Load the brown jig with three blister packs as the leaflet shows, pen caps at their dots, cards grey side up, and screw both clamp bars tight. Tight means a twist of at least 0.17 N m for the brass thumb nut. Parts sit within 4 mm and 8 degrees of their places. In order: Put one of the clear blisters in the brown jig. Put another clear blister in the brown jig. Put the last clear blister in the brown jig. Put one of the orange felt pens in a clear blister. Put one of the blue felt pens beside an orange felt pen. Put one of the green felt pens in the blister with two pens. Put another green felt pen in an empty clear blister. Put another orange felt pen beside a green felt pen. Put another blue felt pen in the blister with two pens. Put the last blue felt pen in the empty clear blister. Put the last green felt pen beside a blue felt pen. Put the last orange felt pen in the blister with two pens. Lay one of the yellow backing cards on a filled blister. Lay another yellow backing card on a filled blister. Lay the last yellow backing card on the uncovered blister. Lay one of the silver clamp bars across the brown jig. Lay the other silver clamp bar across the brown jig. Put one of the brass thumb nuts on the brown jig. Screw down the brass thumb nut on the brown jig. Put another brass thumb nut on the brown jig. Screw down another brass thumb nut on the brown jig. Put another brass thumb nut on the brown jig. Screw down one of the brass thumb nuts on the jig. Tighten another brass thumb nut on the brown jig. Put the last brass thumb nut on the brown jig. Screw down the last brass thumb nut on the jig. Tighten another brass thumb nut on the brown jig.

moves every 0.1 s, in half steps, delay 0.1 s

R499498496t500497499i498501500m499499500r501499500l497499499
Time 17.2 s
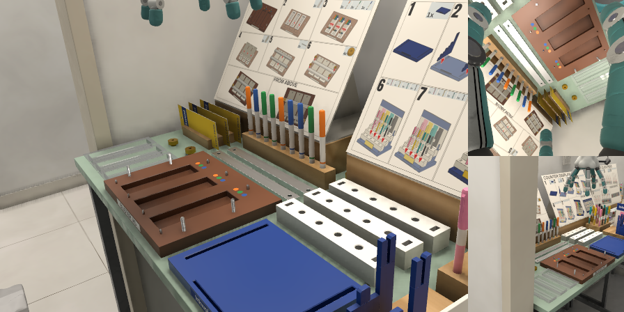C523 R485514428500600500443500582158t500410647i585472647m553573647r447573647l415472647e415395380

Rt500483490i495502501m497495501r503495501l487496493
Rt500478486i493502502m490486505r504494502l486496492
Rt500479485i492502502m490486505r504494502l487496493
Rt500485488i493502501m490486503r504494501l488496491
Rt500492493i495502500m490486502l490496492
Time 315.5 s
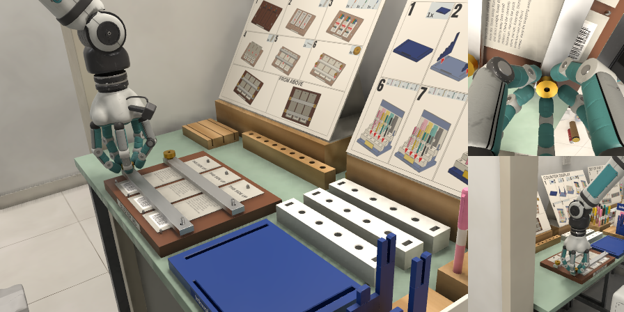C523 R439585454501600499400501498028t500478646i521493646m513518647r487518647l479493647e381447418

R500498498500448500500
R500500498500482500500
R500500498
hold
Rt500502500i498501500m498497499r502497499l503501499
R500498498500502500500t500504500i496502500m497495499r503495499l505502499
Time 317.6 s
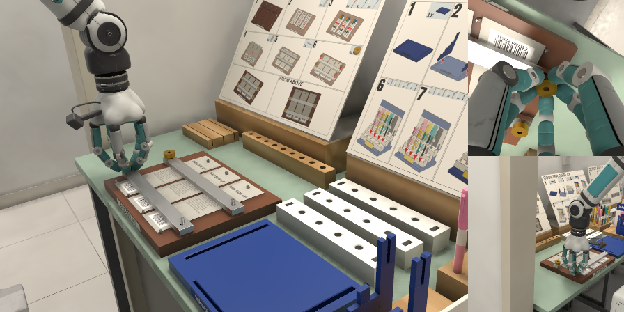C523 R439585454499600500505500600019t500483646i517494646m512514647r490514646l484494647e382447418

R500498500500610500500
R500498498500608500500
R500498498500608500500m490492493r507490494l512506493
R500498500500608500500
R500498500500606500500
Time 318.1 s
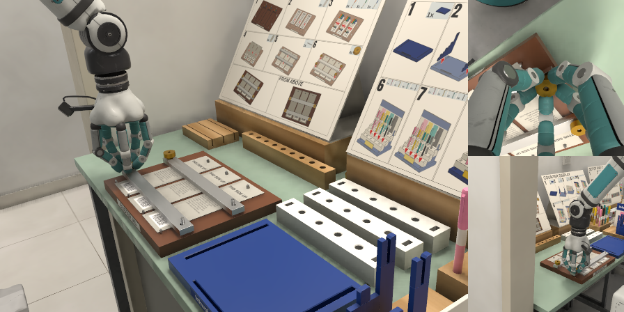C523 R439585454499600500587501549019t500483646i517494646m511514647r490514646l484494647e382447418

R500498500500606500500
R502498500500606500500
R502498498500604500500
R502498498502604498500
R500498500502604498500
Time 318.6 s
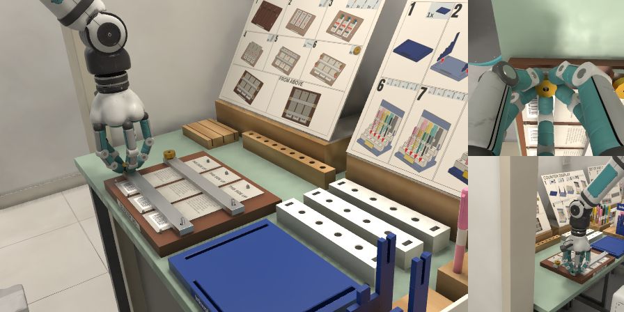C523 R439585454499600500589501455019t500483646i517494646m511514646r490514647l483494647e382447418

R500498500500604500500
R502498498500604500500
R502498498500604500500
R502496498500604500500
R502498498500604500500
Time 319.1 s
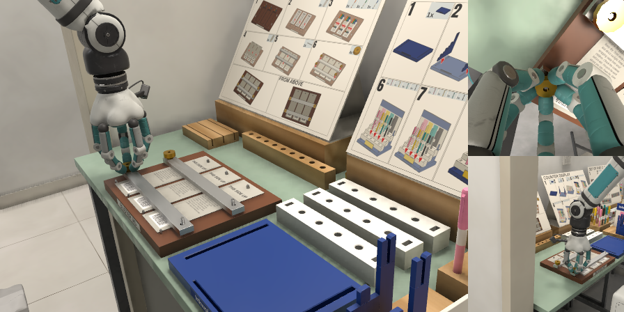C523 R439585454500600501513501401019t500483646i517495646m511514646r490514647l483494647e381447418

R500498498500604498500
R500496498500604498500
R500496498500574500500
R500498498500532500500
hold
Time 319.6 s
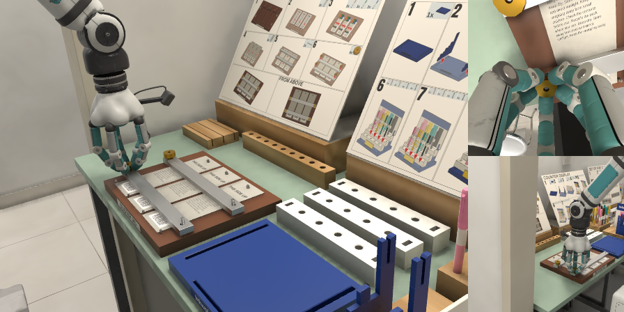C523 R439585454501600500432500427019t500483646i517495646m511514647r490514647l483494647e381447418

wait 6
Rt500505497i493502497m493494496r505492496l508504496
Rt500501499i498501499m498499499r501498499l502501499
Rt500499500i501500500m500501500r500501500l499500500
Rr500501500
Rt500499500m500500499r500501500l499500500
Rt500499500i501500500m500501500r499501500
Rt500496499i503499499m502503499r498503499l497499499
R500500498t500497499
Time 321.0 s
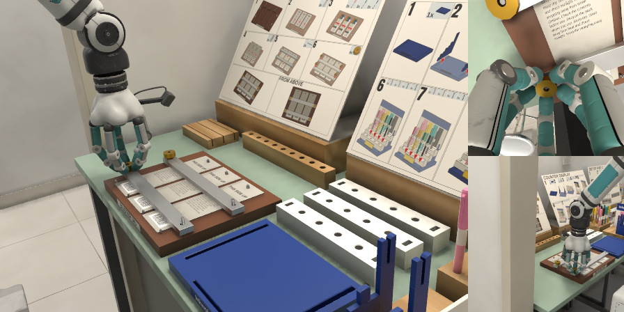C523 R439585454501600500430500429024t500481646i519494647m512516647r488516647l481493647e381447418

Rt500498500i502499500m502502500
Rt500499501
R500496498t500499501
R500492498i501500500
R500484498m499500500
R500474498
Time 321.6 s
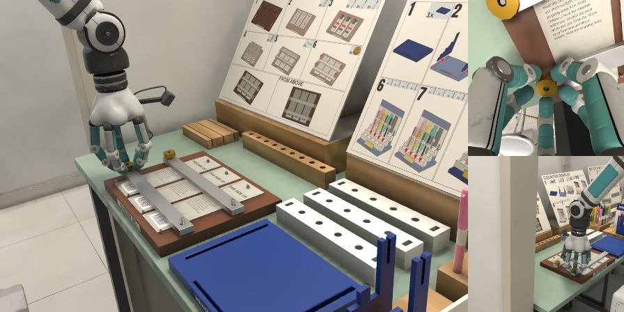C523 R439585454501600500430500429030t500478646i521493646m514519647r487519646l479493646e381447417

R500466498
R500460498
R500460498
R500476498
hold
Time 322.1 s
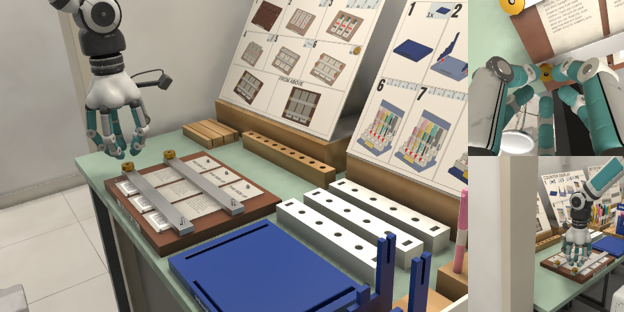C523 R439576454501600500430501429030t500477646i522493646m513519647r487519646l479493646e375446414

hold
hold
R500498498
Rt500495500i505498500m498497500r496504500l494499500
Rt500486500i507497499m494492498r496506499l493498499
Rt500484501i509497501m491488493r490513505l492498500
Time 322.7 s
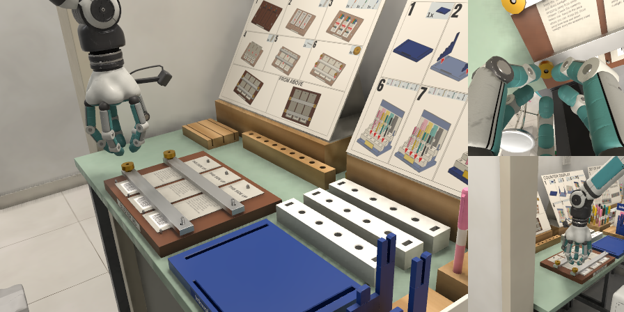C523 R439575454501600500430500429030t500476646i523493646m513518647r486519646l478492646e374445413

Rt500482501i510496501m491488492r490513504l491497500
Rt500481500i512496501m492488491r490513503l490497501
Rt500481500i511496501m492489491r490514502
Rt500486499i512496501m493490490r490514501
Ri512496500m493490489r490514500
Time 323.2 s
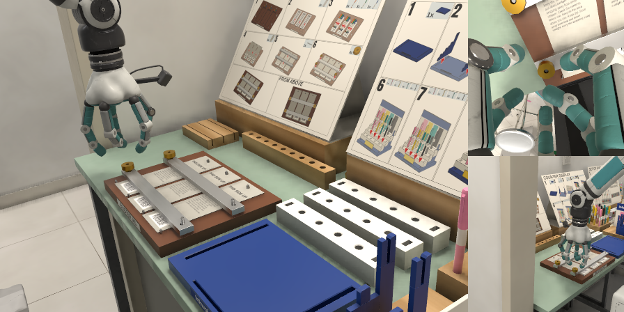C523 R439575454501600500430500429050t500448647i538488647m501501637r473537651l465489646e374445413

Ri511496500m493491489r490514500
Ri511497499m494491488r490514498
Ri509497499m494492487r490514497
Rm495493487r490514496
Rm496494488r490514495
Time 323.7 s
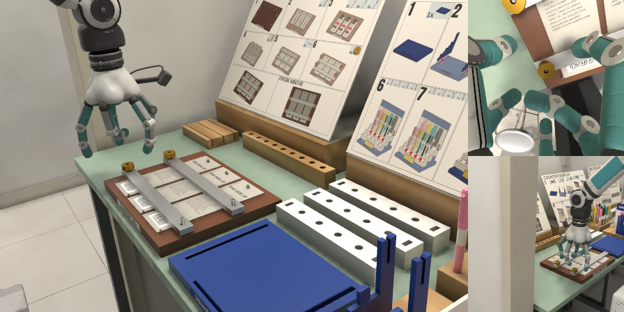C523 R439575454501600500430500429081t500441646i554483647m491488619r458558650l463488646e374445413

R502498498i501500500m497496490r490514494
R511488492504482497500m499498492r490513493
R524474487507456493500m499499494r491513493
R533466481508440488500m500500495r491513492
R537466480507436486500m500500495r491513491
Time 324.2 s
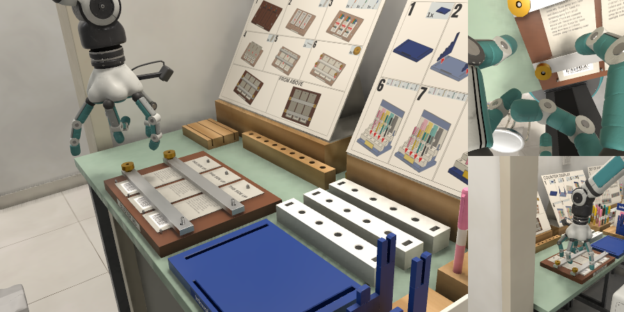C523 R442573453503600502441504419103t500441646i557482646m487482605r443578642l463488646e372445412

R541474481505436487500m500500495r492510492
R545480481503436487500m500501495r494508493
R549490480500436490500m500501495r496506495
R551494481498436490500m501501495
R551498481498436488500
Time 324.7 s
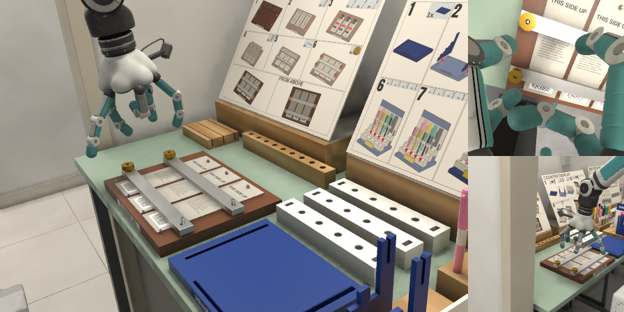C523 R453567448510599511498511401115t500441646i557482646m487483597r432593631l463488646e371445410

R549498482497436486500
R547500482495436487500m500500499
R547500482495436487500
R547498482495438487500
R547498482495438485500
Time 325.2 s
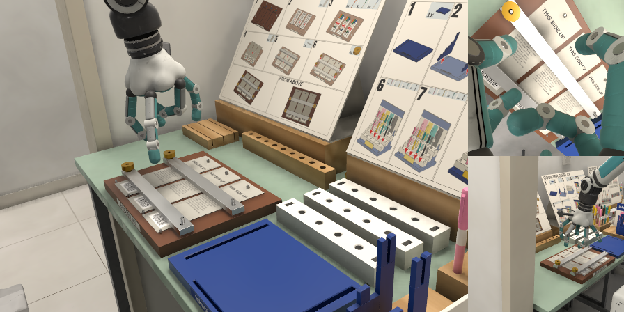C523 R467567444514598514555505417115t500441646i557482646m488483593r431595629l463488646e379446411

R547498482493436485500
R547500482493436485500
R547500482492438483500
R545498482492438481500
R545498482490438482500
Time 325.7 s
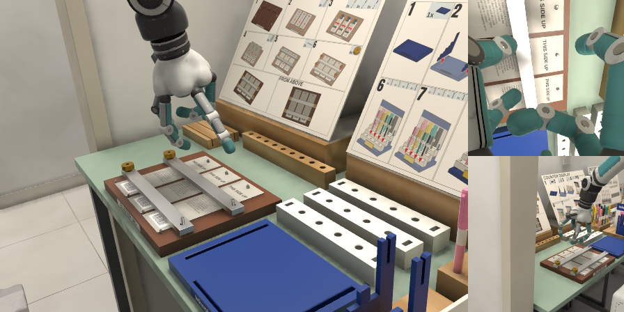C523 R480567439517597518592491461115t500441646i557482646m488483593r431595629l463488646e387448411

R545498482488438482500
R545498482488440482500
R544498485488440482500
R544500485488440482500
R543498483488440480500
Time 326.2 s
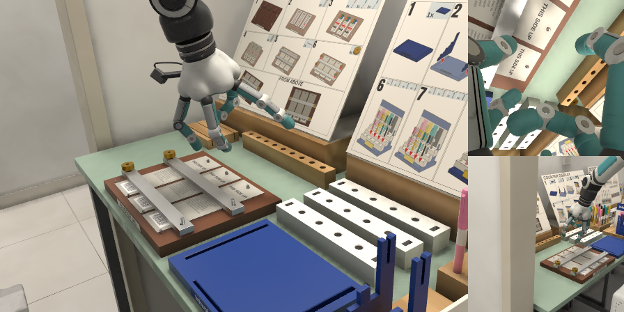C523 R493567435522596519595474518115t500441646i557482646m488483593r431595629l463488646e395451411

R543498483486440480500
R543498483486440480500
R543498483483440479500
R543498483483440479500
R542498485483440479500
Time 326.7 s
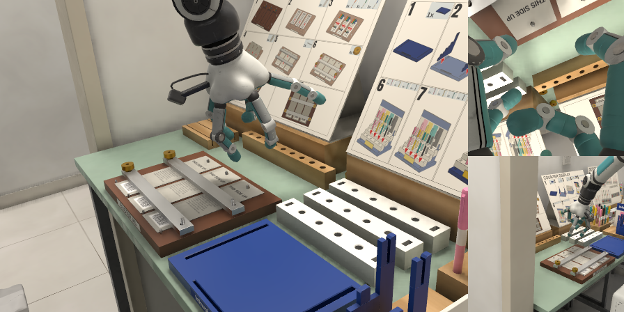C523 R505567431528594520564466569115t500441646i557482646m488483593r431595629l463488646e402454410

R542500485481442479500
R544498485481442477500
R542498485481442477500
R528498488487460484500
R511498494493484493500
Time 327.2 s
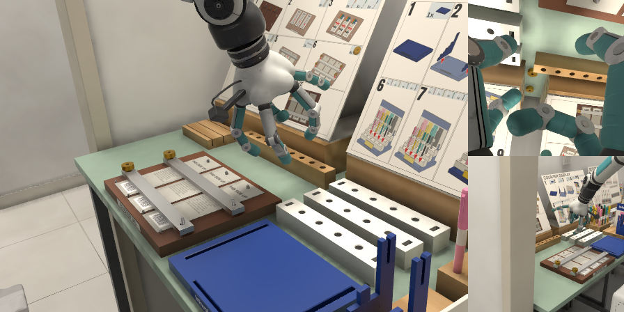C523 R517567427534591522511473596115t500441646i557482646m488483593r431595629l463488646e408457408

hold
R498498500500500498500
hold
R498498498
hold
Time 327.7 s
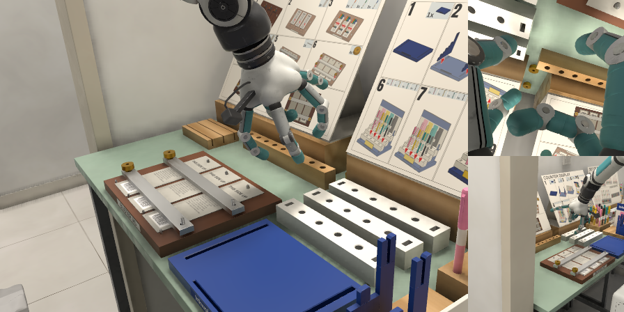C523 R519567426536591521503476597115t500441646i557482646m488483593r431595629l463488646e409458408

hold
hold
R498498500
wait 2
Rl504501500
Rl507502502
Rl509503499
Rl515505494
Rl515505494
Rl514505493
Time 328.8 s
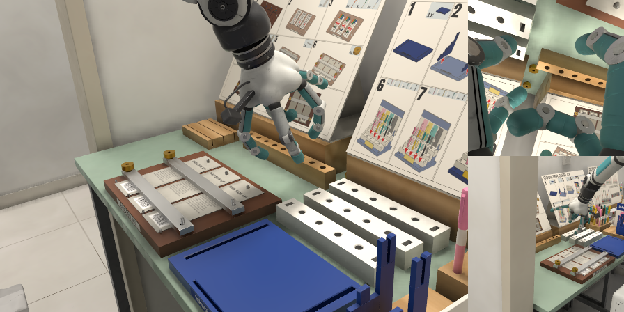C523 R519567426536591521503476597115t500441646i557482646m488483593r431595629l473491645e409458408

Rl513504492
Rl513504492
Rl512504491
Rl512504490
Rl511504491
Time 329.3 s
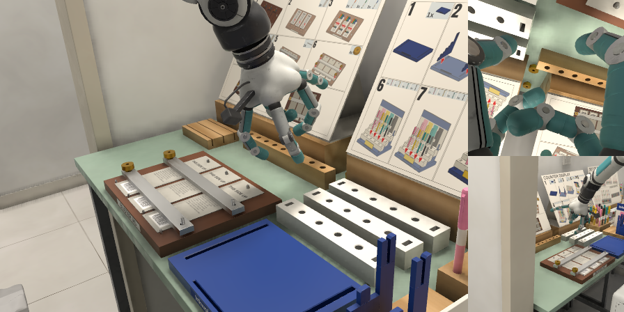C523 R519567426536591521503476597116t500441646i557482646m488483593r431595629l493498634e409458408

Rl510503492
R504496499l509503493
R533480499l508503493
R564464501l508503493
R581462506l508502492
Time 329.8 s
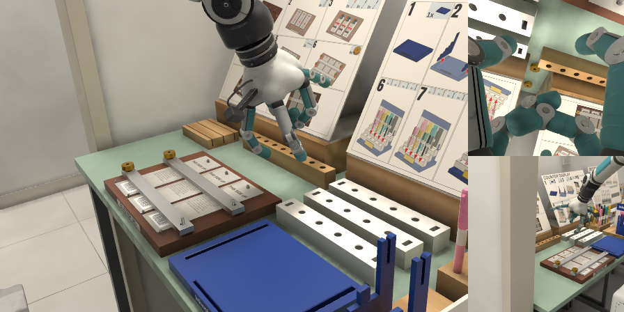C523 R522565426536591521503476597116t500441646i557482646m488483593r431595629l508503622e410459408

R582470510l507502492
R571490516
R555510519
R537520519l504501495
R521516514
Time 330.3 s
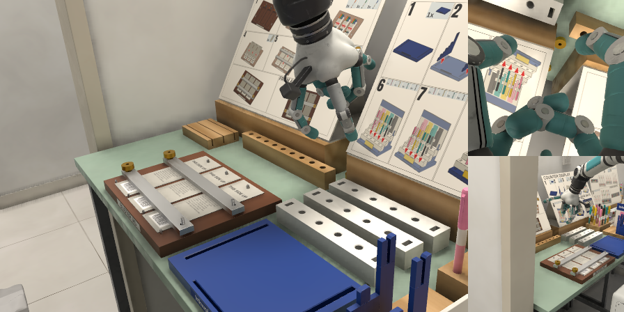C523 R541561430535591521503476597116t500441646i557482646m488482591r431595629l513504618e424469410

R509508506
R502500502
hold
hold
Ri490503500
Ri492502502
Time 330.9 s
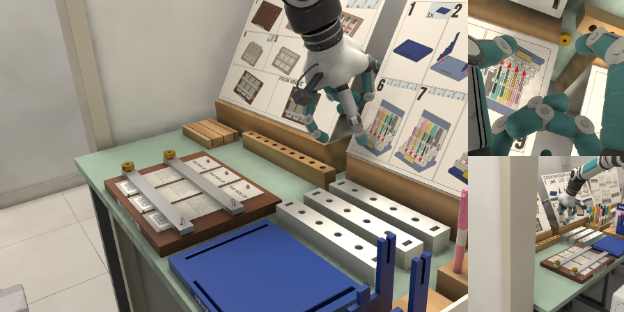C523 R545563431535591521503476597116t500441646i557482646m488482591r431595629l513504617e427472411

Ri494502503
Ri491503501
Ri489504500
Ri488504499
Ri489504499
